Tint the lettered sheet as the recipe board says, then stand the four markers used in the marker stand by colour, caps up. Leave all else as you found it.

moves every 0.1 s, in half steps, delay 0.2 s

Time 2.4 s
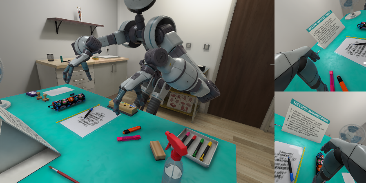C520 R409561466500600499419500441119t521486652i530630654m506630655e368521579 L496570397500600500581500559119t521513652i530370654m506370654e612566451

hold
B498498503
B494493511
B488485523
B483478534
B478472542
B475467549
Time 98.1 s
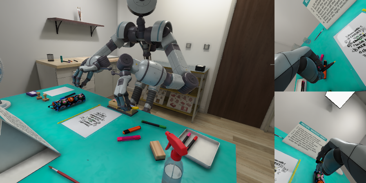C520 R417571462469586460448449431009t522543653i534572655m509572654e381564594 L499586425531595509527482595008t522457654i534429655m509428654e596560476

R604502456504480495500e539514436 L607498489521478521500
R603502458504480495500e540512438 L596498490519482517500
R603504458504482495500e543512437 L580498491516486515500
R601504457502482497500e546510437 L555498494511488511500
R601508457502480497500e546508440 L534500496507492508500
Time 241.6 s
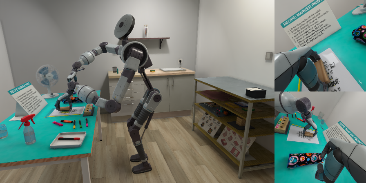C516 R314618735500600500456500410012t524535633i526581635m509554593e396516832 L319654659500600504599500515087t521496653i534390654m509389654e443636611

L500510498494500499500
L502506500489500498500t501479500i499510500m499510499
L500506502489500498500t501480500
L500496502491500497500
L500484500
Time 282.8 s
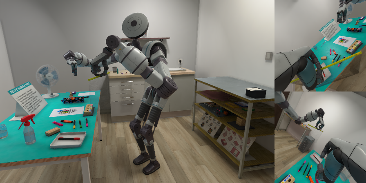C516 R361570637515593466537462415012t524535633i526581635m509554593e372563778 L436560542501600501599499489000t524452633i528435635m509445579e546578531

B498500507
B498500507
B499501507
B498502507
B498501508
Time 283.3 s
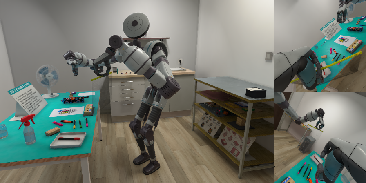C516 R363570633516593466539462416012t524535633i526581635m509554593e371563774 L440560541501600501600499491000t524452633i528435635m509445579e551578532

B498501509
B498501509
B498501509
B498501509
B498501509
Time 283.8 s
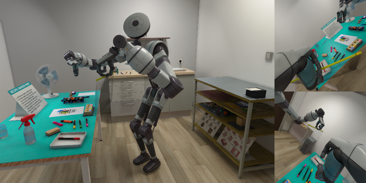C516 R367570628517593466542462417012t524535633i526581635m509554593e370563770 L447560538501600501600499495000t524452633i528435635m509445579e557578533

B498502509
Lt500491496i502508496 B498502509
B498501509
B498501509
B498501509
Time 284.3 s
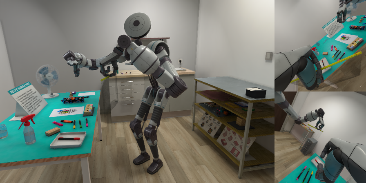C516 R370570623518593467545462419012t524535633i526581635m509554593e369563765 L453560536501600501600500498000t524452633i529435636m509445579e564578535

B498501509
B497501509
B497501509
B498501509
B499501508
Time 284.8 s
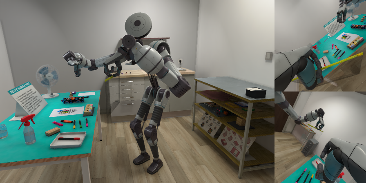C516 R374570619519593468547462420012t524535633i526581635m509554593e368563760 L460560534501600501600499501000t524452633i529434636m509445579e570578537

B498501508
B498501507
B498501507
B499501506
B499501506
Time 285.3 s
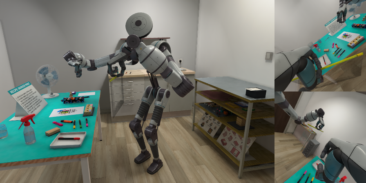C516 R377570615520593468549462422012t524535633i526581635m509554593e367563756 L465560533501600501600499504000t524452633i529434636m509445579e576578538

B499501506
B499501505
B499501505
B499500504
B499500504
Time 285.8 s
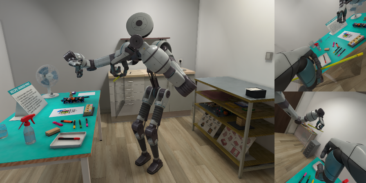C516 R379570612521593469551462423012t524535633i526581635m509554593e367563753 L469560531501600501600499506000t524452633i529434636m509445579e580578539

hold
B499501502
hold
Lt502492496 B500500501
B500500502
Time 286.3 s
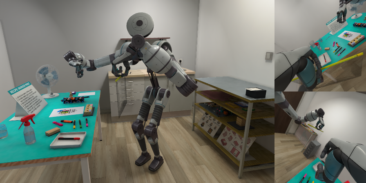C516 R380570611521593469552462423012t524535633i526581635m509554593e367563752 L471560531501600501600499507000t524452633i529434636m509445579e582578540

B497501513
B493504530
B488506547
B486507557
B486507558
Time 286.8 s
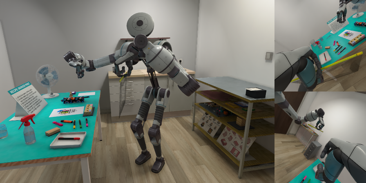C516 R386571603524592470556462426012t524535633i526581635m509554593e365563740 L481560529501600501599499513000t524452633i529435636m509445579e596578546

B488506549
B492504533
B497502514
B500500503
B500500500
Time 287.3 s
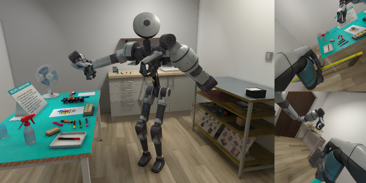C516 R412570584527593475568463437012t524535633i526581635m509554593e366563718 L518560527500600501596500529000t524452633i529435636m509445579e623578560

B499500504
B498501506
B498502508
B498502509
B497501511
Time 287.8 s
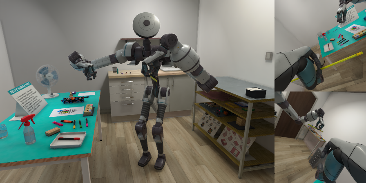C516 R413570583528593475568462437012t524535633i526581635m509554593e366563716 L519560527500600501595499530000t524452633i529435636m509445579e625578562

B497501513
B497502514
B497502515
B496502515
B496502516
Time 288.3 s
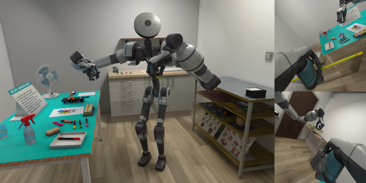C516 R419570578529593476571462441012t524535633i526581635m509554593e367563709 L528560527500600501594499534000t524452633i529435636m509445579e633578567

B496503517
B496502518
B496502518
B495502518
B495503518
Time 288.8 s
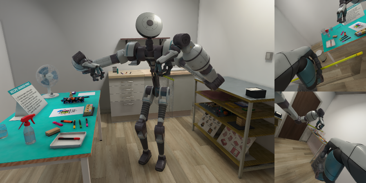C516 R430570572531593478575462445012t524535633i526581635m509554593e368563700 L542560528500600501591500541000t524452633i529435636m509445579e643578575

B496503518
B496502518
B496502517
B496502516
B496502515
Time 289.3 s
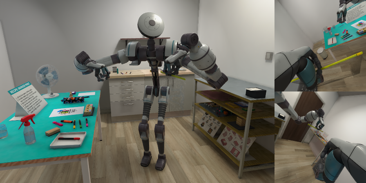C516 R440570567532593480578462450012t524535633i526581635m509554593e371563690 L555560530500600501589500546000t524452633i529435636m509445579e653578584

B497502515
B497502514
Lt503492496 B497502512
B497501510
B498501509
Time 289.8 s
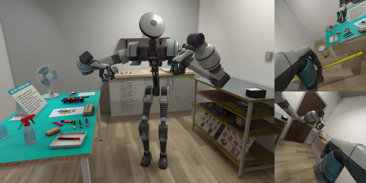C516 R449570564533593482581462454012t524535633i526581635m509554593e373563683 L565560533500600501586500551000t524452633i529435636m509445579e660578591

B498501508
B499501506
B499501504
B500500502
hold
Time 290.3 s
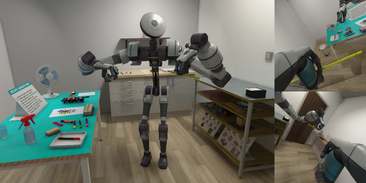C516 R454570562533593483582462457012t524535633i526581635m509554593e375563679 L571560534500600501585500553000t525452633i529435636m509445579e664578595

B500500501
hold
B499500502
B499500502
B499501503
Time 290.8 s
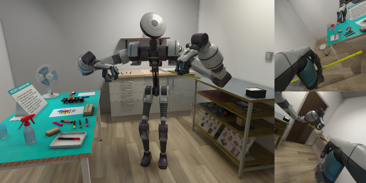C516 R454570561534593483582462457012t524535633i526581635m509554593e375563679 L572560535500600501584499554000t525452633i529435636m509445579e664578595

B499501504
B499501504
B499500505
B499500505
B499501506
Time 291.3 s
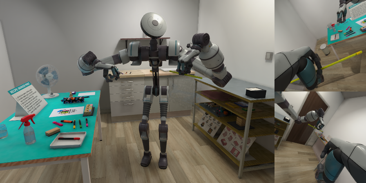C516 R456570561534593483583462458012t524535633i526581635m509554593e376563677 L574560535500600501584499555000t525452633i529435636m509445579e666578597

B499501506
B498501507
B498501507
B498501507
B498501507
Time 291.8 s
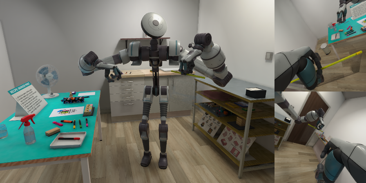C516 R460570559534593484584462460012t524535633i526581635m509554593e377563673 L579560537500600501582499557000t525452633i529435636m509445579e669578601

B498501508
B498501509
B498501509
B498501509
B498501509
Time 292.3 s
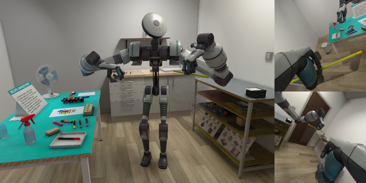C516 R465570558535593485585462462012t524535633i526581635m509554593e379563669 L584560539500600501581499559000t525452633i529435636m509445579e673578606

B498501509
B498502509
B498502509
B498501509
B498501509
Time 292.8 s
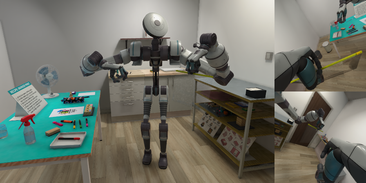C516 R471570556535593486586462465012t524535633i526581635m509554593e381563665 L591560541500600501579499562000t525452633i529435636m509445579e677578611

B498501509
B498501509
B498501509
B498501509
B498501509
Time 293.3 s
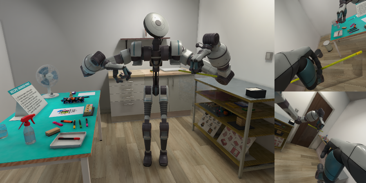C516 R477570555535593487587462468012t524535633i526581635m509554593e383563660 L597560544500600501577499564000t525452633i529435636m509445579e681578616

B498501508
B498501508
B498501507
B498501507
B498501506
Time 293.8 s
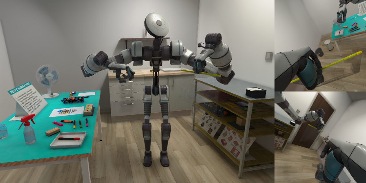C516 R482570554536593488588462471012t524535633i526581635m509554593e385563657 L603560546500600501575499566000t525452633i529435636m509445579e685578621

B499501506
B499501506
B499501505
B499501504
B499500504
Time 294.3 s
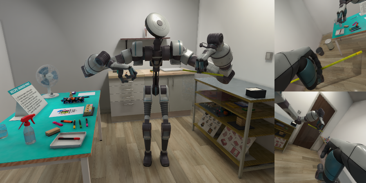C516 R486570553536593489589462473012t524535633i526581635m509554593e387563654 L607560548500600501573499568000t525452633i529435636m509445579e687578625

B499500504
hold
B500501502
hold
hold
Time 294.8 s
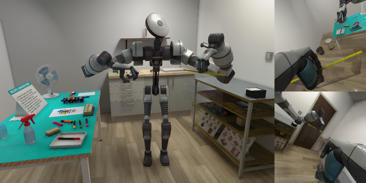C516 R488570553536593490589462474012t524535633i526581635m509554593e388563652 L609560550500600501572499569000t525452633i529435636m509445579e688578627

B499500503
B496502516
B491504534
B488506550
B486507558
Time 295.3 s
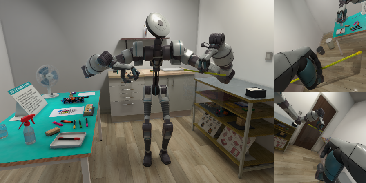C516 R493570552537592491589462476012t524535633i526581635m509554593e391563647 L614560552500600501570499571000t525452633i529435636m509445579e693578635

B486507556
B489506545
B493504527
B498501510
B500500502
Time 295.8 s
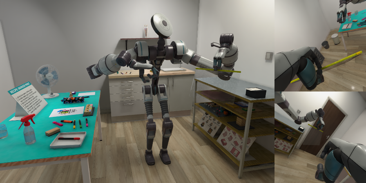C516 R528570552537593497593463494012t524535633i526581635m509554593e408563627 L646560575499600500556500583000t525452633i529435636m509445579e707578668

B500500501
B499500504
B498501507
B498501509
B498502510
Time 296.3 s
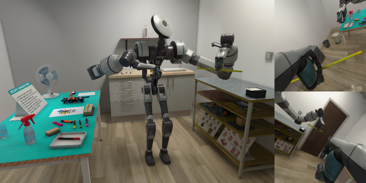C516 R530570551538593498592462495012t524535633i526581635m509554593e409563625 L648560576500600501555499584000t525452633i529435636m509445579e707578670

B497502511
B497502513
B497501514
B497502515
B496502516
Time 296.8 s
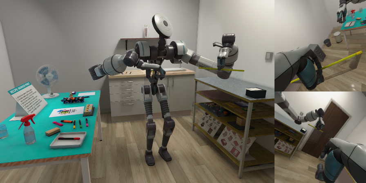C516 R537570552538593500593462499012t524535633i526581635m509554593e414563621 L654560581500600501551499586000t525452633i529435636m509445579e710578678

B496502517
B496502517
B496503517
B495503518
B495502519
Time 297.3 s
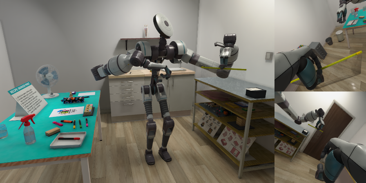C516 R548570554538593502593462504012t524535633i526581635m509554593e421563615 L663560590500600501546499589000t525452633i529435636m509445579e713578690

B496502518
B496502518
B496502517
B496502517
B496502516
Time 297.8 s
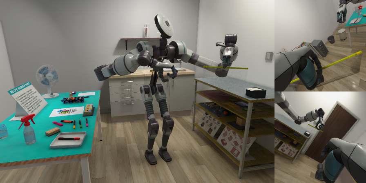C516 R561570557537593505592462511012t524535633i526581635m509554593e429563609 L673560601500600501539499592000t525452633i529435636m509445579e715578704

B496502515
B497502514
B497502513
B497502512
B497502510
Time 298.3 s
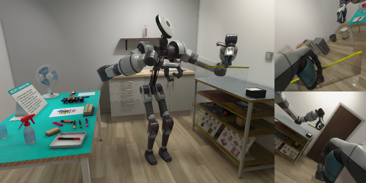C516 R569570560537593506591462515012t524535633i526581635m509554593e436563604 L679560610500600501535500594000t525452633i529435636m509445579e716578715

B498501509
B499501507
B499501506
hold
B499500502
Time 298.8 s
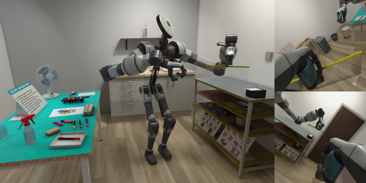C516 R575570562537593508591462519012t524535633i526581635m509554593e440563602 L683560615500600501532500595000t525452633i529435636m509445579e717578721

hold
hold
B500500501
B500500502
B500500503
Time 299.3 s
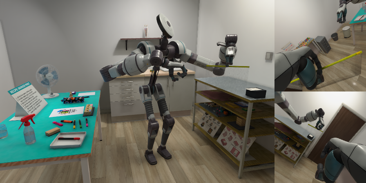C516 R576570562537593508591462519012t524535633i526581635m509554593e440563602 L684560616500600501531499595000t525452633i529435636m509445579e717578722

B499501503
B499501504
B499501504
B499500505
B499500505
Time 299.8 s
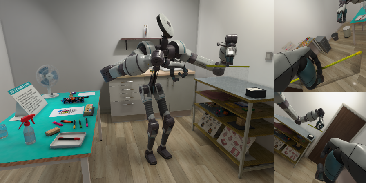C516 R578570563537593508590462520012t524535633i526581635m509554593e442563601 L685560618500600501530499595000t525452633i529435636m509445579e717578724

B499501506
B498501506
B498501507
B498501507
B498501508
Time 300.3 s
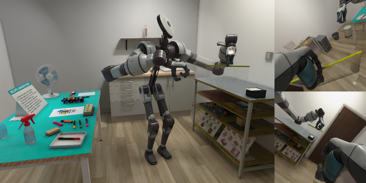C516 R582570564537593509590462522012t524535633i526581635m509554593e445563599 L688560622500600501528499596000t525452633i529435636m509445579e717578729

B498501508
B498501508
B498501508
B498501509
B498501509
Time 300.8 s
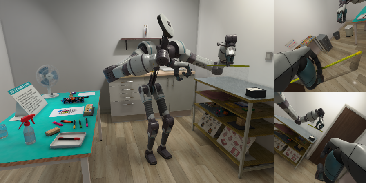C516 R586570566536593510589462524012t524535633i526581635m509554593e448563597 L690560626500600501525499597000t525452633i529435636m509445579e717578735

B498501509
B498501509
B498502509
B498502509
B498501509
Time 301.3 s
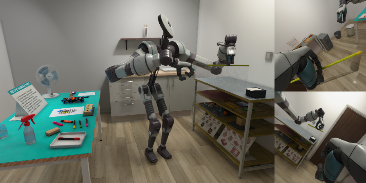C516 R592570568536593511588462527012t524535633i526581635m509554593e453563595 L694560632499600501522499598000t525452633i529435636m509445579e717578741

B498501510
B498501509
B498501509
B498501509
B498501509
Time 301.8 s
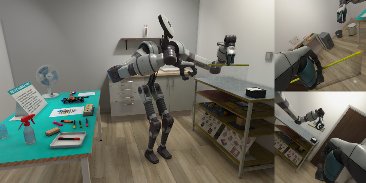C516 R597570571535593513588462530012t524535633i526581635m509554593e458563593 L697560638499600501519499598000t525452633i529435636m509445579e716578748

B498501508
B498501508
B498501508
B498501507
B498501506
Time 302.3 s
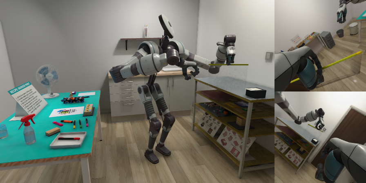C516 R602570574535593514586462533012t524535633i526581635m509554593e462563591 L700560645499600501515499599000t525452633i529435636m509445579e716578754

B498501506
B499501506
B499501506
B499501505
B499501504
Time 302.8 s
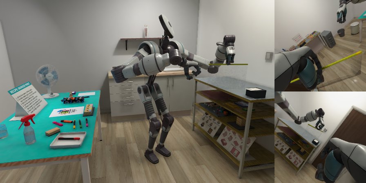C516 R606570576535593514586462535012t524535633i526581635m509554593e465563590 L702560649499600501513500599000t525452633i529435636m509445579e715578759

B499500503
B499500503
B499500503
hold
B500500501
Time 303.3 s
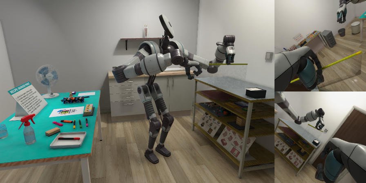C516 R608570577535593515585462536012t524535633i526581635m509554593e467563590 L703560651499600501512499599000t525452633i529435636m509445579e715578761

hold
B499501506
B495503520
B491505539
B487507554
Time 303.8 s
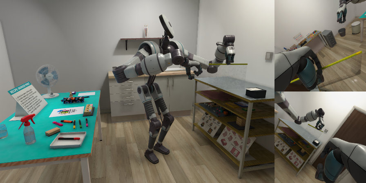C516 R610570578534593516585462537012t524535633i526581635m509554593e470563589 L704560653500600501511499599000t525452633i529435636m509445579e714578766

B485508562
B484508562
B486507555
B490505541
B495502522
